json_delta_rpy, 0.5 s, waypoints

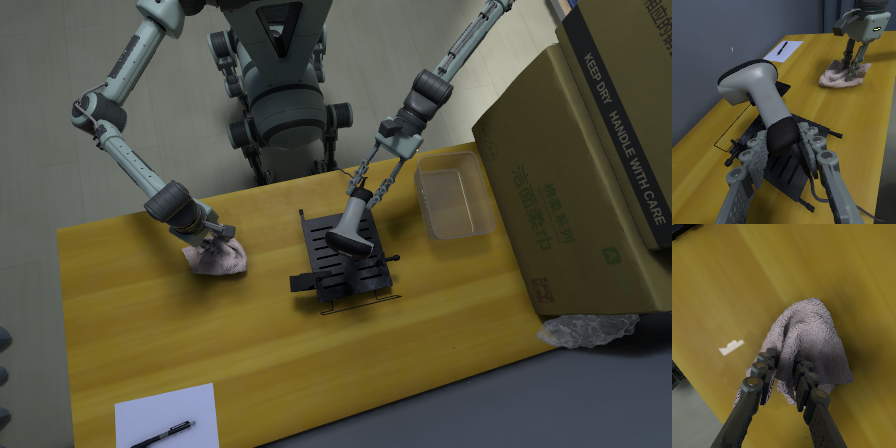R 635 -275 37, 13 12 -99, 71 -71 1, 22. L 641 64 189, 53 -62 -58, -79 -61 -7, 39. Camera 854 -126 886, -22 16 -96, 26 96 10

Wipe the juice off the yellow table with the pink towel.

{"right": {"position": {"x": -51.8, "y": 24.6, "z": -5.9}, "rotation": {"roll": 0.7, "pitch": -0.4, "yaw": 0.3}, "grip": 0.11}, "left": {"position": {"x": 1.0, "y": 0.3, "z": -0.7}, "rotation": {"roll": -0.2, "pitch": -0.2, "yaw": 0.0}, "grip": 0.26}}
